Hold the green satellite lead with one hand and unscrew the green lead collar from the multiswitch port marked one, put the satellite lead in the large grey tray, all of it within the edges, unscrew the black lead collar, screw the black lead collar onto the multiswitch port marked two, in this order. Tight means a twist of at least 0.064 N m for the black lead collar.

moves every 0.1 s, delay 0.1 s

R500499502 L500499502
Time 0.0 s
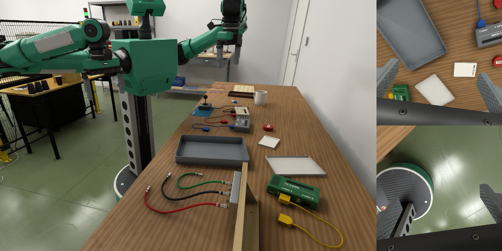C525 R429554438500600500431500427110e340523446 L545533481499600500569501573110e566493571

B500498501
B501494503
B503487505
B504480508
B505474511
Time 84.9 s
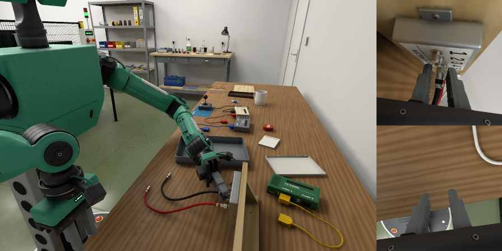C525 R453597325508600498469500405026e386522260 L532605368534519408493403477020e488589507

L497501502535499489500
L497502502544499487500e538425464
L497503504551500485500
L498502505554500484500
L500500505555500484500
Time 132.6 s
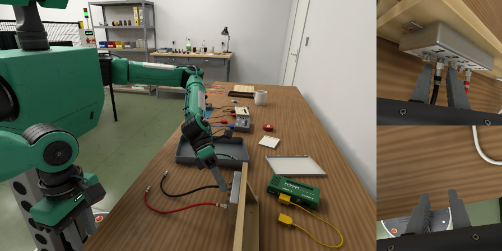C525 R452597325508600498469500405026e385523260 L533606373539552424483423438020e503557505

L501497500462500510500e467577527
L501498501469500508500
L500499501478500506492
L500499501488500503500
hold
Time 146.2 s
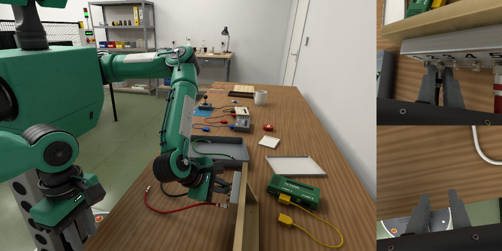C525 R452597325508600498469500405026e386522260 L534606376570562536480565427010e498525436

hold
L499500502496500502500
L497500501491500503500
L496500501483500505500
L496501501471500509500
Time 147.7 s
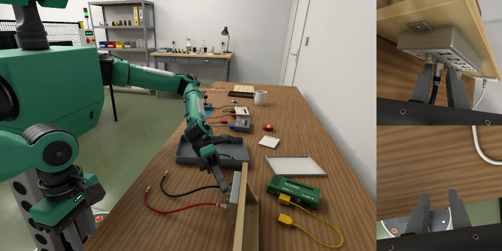C525 R452597325508600498469501405026e385523260 L533605373536537414488411457020e496573512

L500499501479500506492
L500499501488500502500
L500500501496500500500
L500500500503500498495
L499500500509500497500
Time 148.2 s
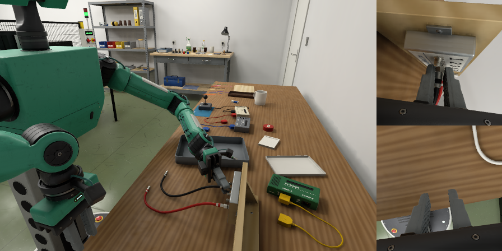C525 R452597325508600498469500405026e385523260 L534605374534516407494402481011e489586513

L499500500517499495500
L499501500526500492500e532437485
L500502500535500489496e532431474
L500502500541500487500e528433461
L500503501543500486500
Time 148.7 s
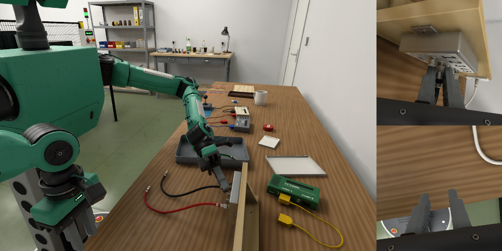C525 R452597325508600498469500405026e385523260 L534606374539552424484423438010e504554503

L500503502543501486500
L500502503544501486500
L501502503544501487500
L501502504544501487500
L501501504544501487500
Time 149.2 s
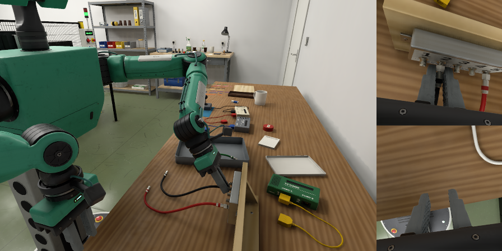C525 R452597325508600498469500405026e385523260 L534607375553581477474489404010e508530475

L501500504541500488500
L500500504536500489500
L500499503527501492500
L500500503518500495510
L500500503509500497500
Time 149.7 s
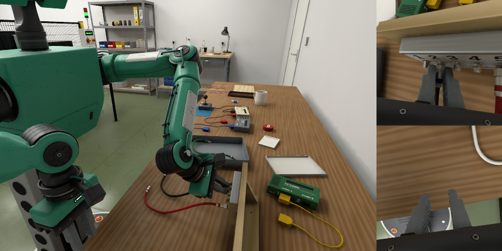C525 R452597325508600498469500405026e386522260 L534606376569565533479561423010e499525438

L499500502501501500500
L498499501495501502500
L496499501489500503500e506496514
L496500501479500506500e512495530
L496501500468500510500
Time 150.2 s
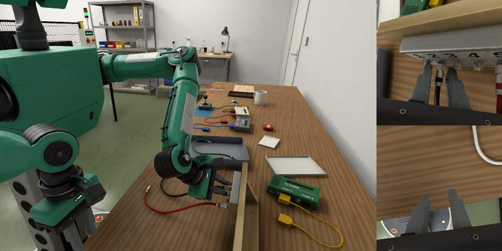C525 R452597325508600498469500405026e386522260 L533607376568568528478555419020e502523445

L498502500458500513500
L498501498450500515500
L498499497446501516500
L498498497446501516500
L499497497449501515500
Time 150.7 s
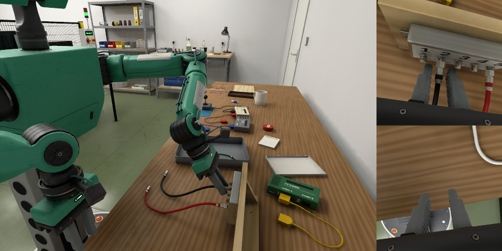C525 R452597325508600498469500405026e385523260 L532607375549578461475470408020e508539489

L500497497453501514500
L500497498456501513500e476571549
L501497500459500512500
L502497501463500511500e465576523
L502499502472500508500
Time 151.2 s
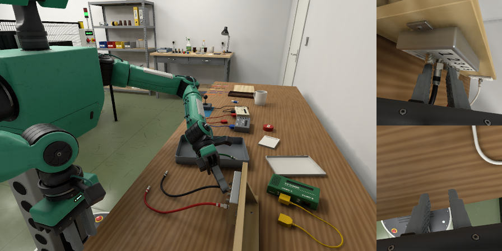C525 R452597325508600498469501405026e385523260 L533605373536539415488412454020e499568510

L501500501482500505492
L500500501491500502500
L499500501498500499493
L500499500505500498495
L499499500511500497500
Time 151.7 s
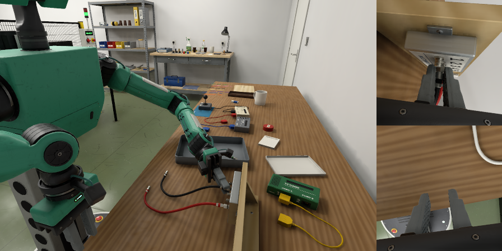C525 R453597325508600498469500405026e385523260 L534605374534517407494402480011e490585513

L499500500520500493500e527451492
L500501500529500490496e532436482
L500502500536499488500e531432469
L500502501541500487500e526434456
L500503501543501487500
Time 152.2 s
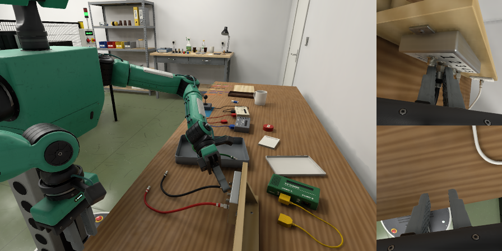C525 R452597325508600498469500405026e385523260 L534606374540555427483426435010e505552502

L500503502544501486500
L501502503544501486500
L501502503544501487500
L501501504544501487500
L501501504543501487500
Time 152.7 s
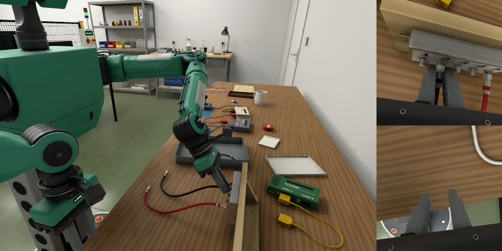C525 R452597325508600498469500405026e385523260 L534607375556582487474503403010e507526464

L501500504540500488500
L501499504534500490500
L500499503524501493500
L500499503515501495500
L500500502507500498500
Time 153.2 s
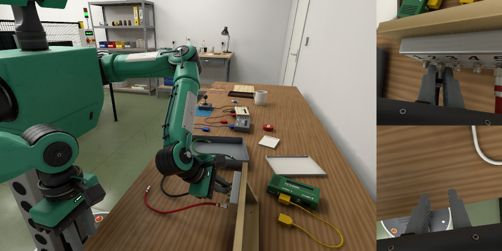C525 R452597325508600498469500405026e386522260 L534607376569564533479562424010e499525438

L500500502
hold
L500500502500500500500
L500500502500500500510
L500500502499500500500
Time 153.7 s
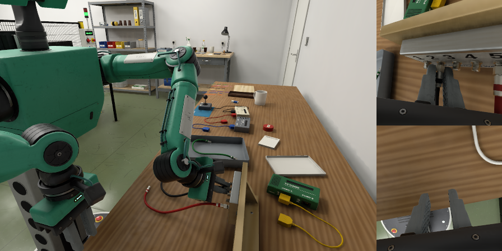C525 R452597325508600498469500405026e386523260 L534607376570562536480565427020e499525437

L499500502497500501500
L497499501493500502500
L496499501487500504500
L496500501476500507500e515498538
L497501500465500511500e519500557
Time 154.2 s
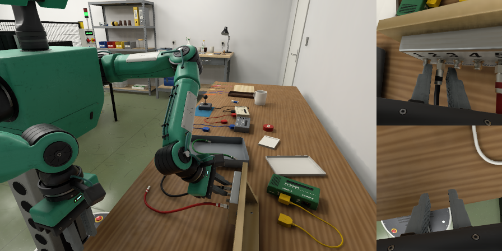C525 R452597325508600498469501405026e386522260 L533607376566572521477547415020e503524447

L498501499455500514500
L498500498449500515500
L498499498446500516500
L498498497446501516500
L499497497450501515500
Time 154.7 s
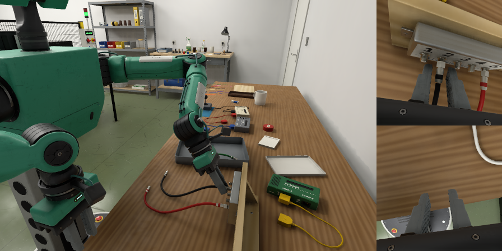C525 R452597325508600498469500405026e385523260 L533607374546573450477455414020e508541491

L500497497454501513500e481568558
L500497498457501512500
L501497499460501511500e468577532
L502498501465500510500
L501499502475500507500
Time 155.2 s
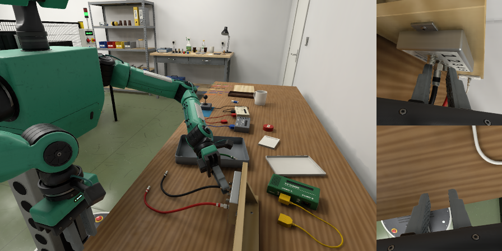C525 R452597325508600498469500405026e385523260 L534605373535526410491405469020e494578512

L500500502485500504493
hold
L499500500501500500495
L500500500507500498500
L499500500513500495496
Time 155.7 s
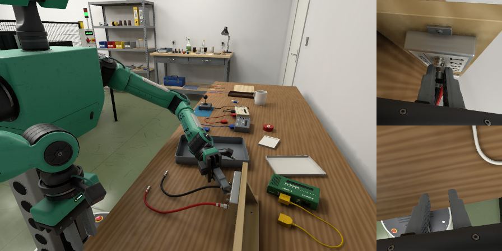C525 R453597325508600498469500405026e385523260 L534605374534520408494403477010e490584513

L500500500522500493500e529445489
L500501500531500490500e533431479
L500502500539500488500e530432466
L500503501542500486500
L500503501543501486500
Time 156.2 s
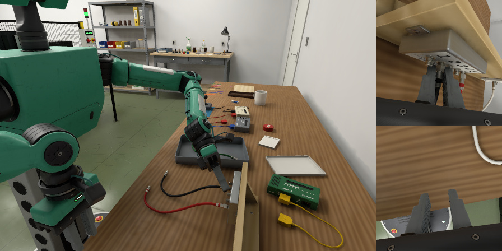C525 R452597325508600498469500405026e385523260 L534606374540559430482430431010e503557505

L501502502544501486500
L501502503544501486500
L501502504544501486500
L501501504544501487500
L501501504543500488500
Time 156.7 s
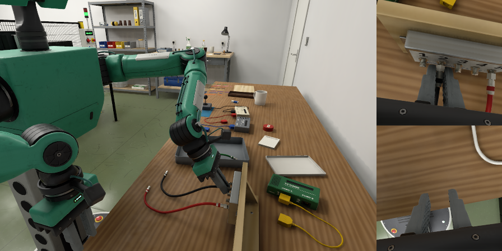C525 R452597325508600498469500405026e385523260 L534607375558581491474508404010e508528470

L501500504538500489500
L501499503531501491500
L500499503521501494500
L500499503512500496510
hold
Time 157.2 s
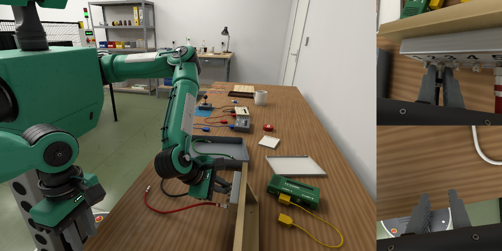C525 R452597325508600498469500405026e386523260 L534607376569563535480563425020e499525438

L498500501498500501500
L496500501492500502500
L496500501484501505500
L497500501472501508500e517497545
L497501500461500512500
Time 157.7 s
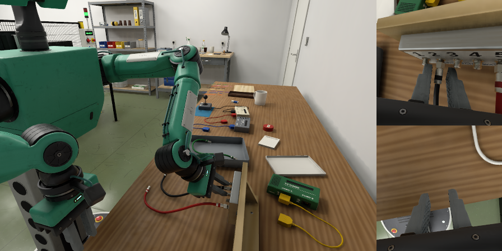C525 R452597325508600498469501405026e386523260 L533607376565574519476543413020e503524449

L497501499453500514500
L498500498448500516500
L498499497446501516500
L499497496447501516500
L499497497451501515500
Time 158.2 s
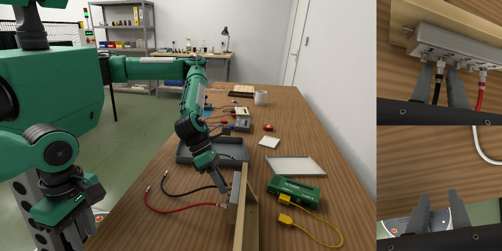C525 R452597325508600498469500405026e385523260 L532607375547575453476459412020e509537485

L500497498455500513500e479568554
L501497499458500512500
L502496499460501511500e466578528
L502498501468501509500e466570515
L501500502478500506493
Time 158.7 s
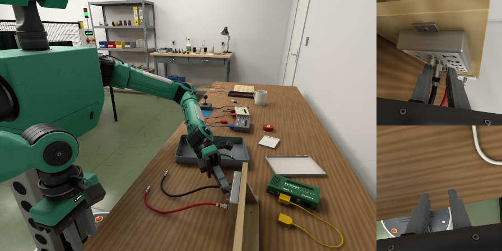C525 R452597325508600498469500405026e385523260 L534605373534524409493404472020e493579513

L500500501487500503500
hold
L500499500498499500495
hold
L499499500500500500496
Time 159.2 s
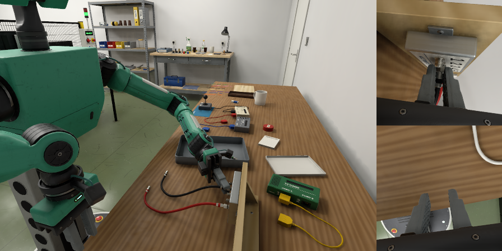C525 R453597325508600498469500405026e385523260 L534605374534515407495402483010e487589513

hold
hold
hold
L499499500502500499500
L499499500506500498500
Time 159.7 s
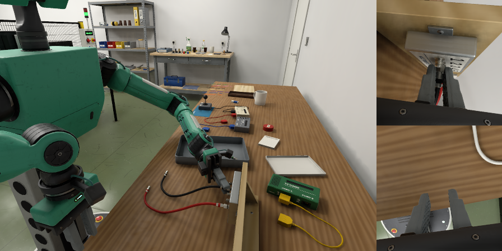C525 R452597325508600498469500405026e385523260 L534605374534516407495402481010e488588513

L499500500511500496500
L499500500516500495500e527451493
L499500500521500494500
L499501500525501492500
L499501500526501491500
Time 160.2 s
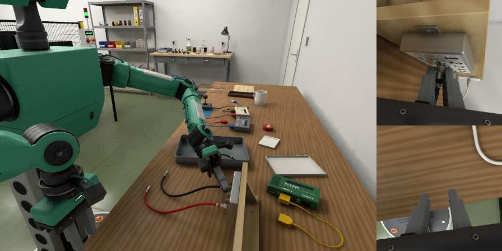C525 R453597325508600498469500405026e385523260 L534606374537543417487414450010e502560508

L499501500527500491500e518436466
L500501501525500492500
L500501501523501493500
L500501502518501494500
L500501502512500496500
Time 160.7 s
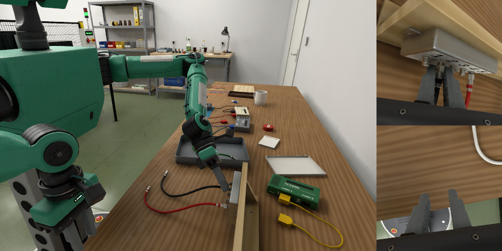C525 R452597325508600498469500405026e385523260 L534606374543569442478445419011e508531491

L500500502506500497500
hold
hold
L500500502501500500510
L500500502501500500505
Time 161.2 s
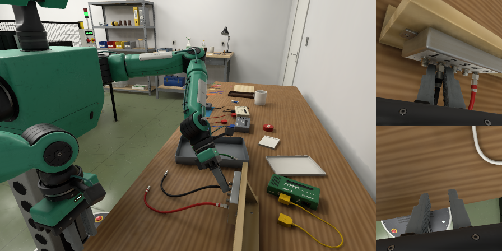C525 R452597325508600498469500405026e385523260 L534607374545571446477450416015e508529489

hold
hold
L498497501
L496494504
L493489508
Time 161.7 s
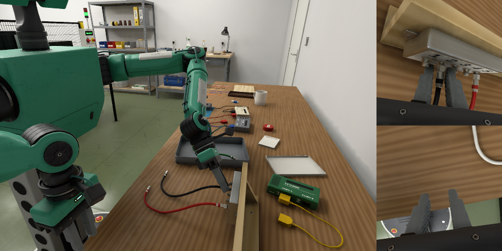C525 R452597325508600498469500405026e385523260 L533606375545571446477451416016e508528489

L489479514
L486470519499500500523
L484463521
L483460521
L485458519
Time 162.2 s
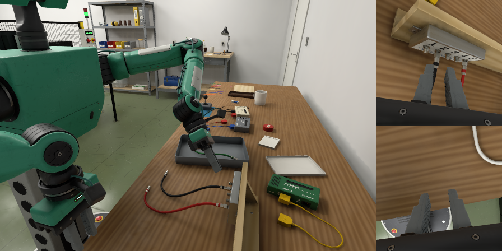C525 R452597325508600498469500405026e385523260 L527592383545571445476450417016e506521498

L487460517e488469517
L490469512
L494479508
L497490504
hold
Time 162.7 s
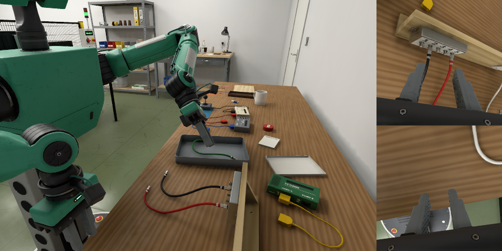C525 R452597325508600498469500405026e385523260 L521576389545571445476450417039e500507507

hold
hold
hold
hold
hold
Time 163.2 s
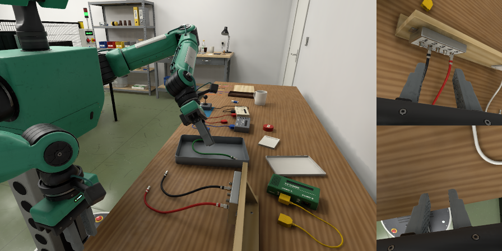C525 R452597325508600498469500405026e385523260 L521576389545571445476450417039e500507507

hold
hold
hold
hold
hold
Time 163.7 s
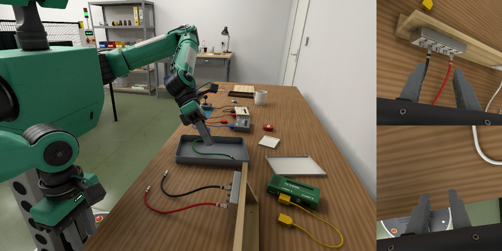C525 R452597325508600498469500405026e385523260 L521576389545571445476450417039e500507507

done
